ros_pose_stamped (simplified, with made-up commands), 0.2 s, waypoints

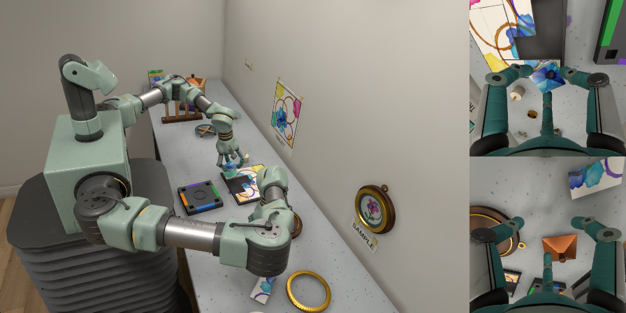R 489 -183 84, 1 -6 -100, -100 7 -1, 84, tips 0 -50 147, 43 25 147, -43 25 147. L 500 219 82, 17 1 -98, -86 -49 -16, 50, tips 0 30 146, 30 -18 146, -30 -18 146. Base. Camera 141 -753 876, 29 76 -59, 95 -32 6
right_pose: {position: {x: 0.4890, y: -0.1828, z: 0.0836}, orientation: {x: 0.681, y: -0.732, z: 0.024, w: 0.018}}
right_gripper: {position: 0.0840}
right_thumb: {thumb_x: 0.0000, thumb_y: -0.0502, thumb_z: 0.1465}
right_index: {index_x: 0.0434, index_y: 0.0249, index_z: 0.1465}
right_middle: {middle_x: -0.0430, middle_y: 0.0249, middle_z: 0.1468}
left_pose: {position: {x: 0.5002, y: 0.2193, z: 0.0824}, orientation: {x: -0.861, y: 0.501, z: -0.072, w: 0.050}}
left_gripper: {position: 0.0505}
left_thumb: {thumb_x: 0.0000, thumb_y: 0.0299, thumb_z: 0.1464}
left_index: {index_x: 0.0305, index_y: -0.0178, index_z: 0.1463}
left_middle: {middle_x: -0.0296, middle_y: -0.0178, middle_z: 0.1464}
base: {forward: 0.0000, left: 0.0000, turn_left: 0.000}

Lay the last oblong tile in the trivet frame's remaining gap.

right_pose: {position: {x: 0.4632, y: -0.2360, z: 0.0833}, orientation: {x: 0.537, y: -0.844, z: 0.009, w: 0.004}}
right_gripper: {position: 0.0845}
right_thumb: {thumb_x: 0.0000, thumb_y: -0.0498, thumb_z: 0.1465}
right_index: {index_x: 0.0441, index_y: 0.0248, index_z: 0.1465}
right_middle: {middle_x: -0.0432, middle_y: 0.0252, middle_z: 0.1468}
left_pose: {position: {x: 0.5281, y: 0.1981, z: 0.0791}, orientation: {x: -0.778, y: 0.621, z: -0.072, w: 0.069}}
left_gripper: {position: 0.0357}
left_thumb: {thumb_x: 0.0000, thumb_y: 0.0249, thumb_z: 0.1445}
left_index: {index_x: 0.0218, index_y: -0.0144, index_z: 0.1443}
left_middle: {middle_x: -0.0208, middle_y: -0.0145, middle_z: 0.1443}
base: {forward: 0.0000, left: 0.0000, turn_left: -0.001}
